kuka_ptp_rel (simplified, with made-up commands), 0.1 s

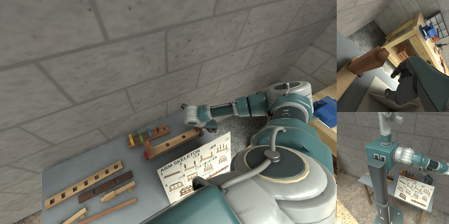R joints 48 66 -94 108 45 -95 141, 317 -376 174, -25 0 -97, 1 -100 -1, 17, tips 15 24 124, 15 69 125, 6 44 74, -10 41 66, -21 39 59. Torso joints 898. Base. Head -27 56. Camera 116 -38 867, 50 -25 -83, -45 -89 0

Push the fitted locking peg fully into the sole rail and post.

PTP_REL {A1 1.56, A2 1.06, A3 1.45, A4 1.64, A5 1.40, A6 -2.22, A7 -1.30}
GRIP(16.8)
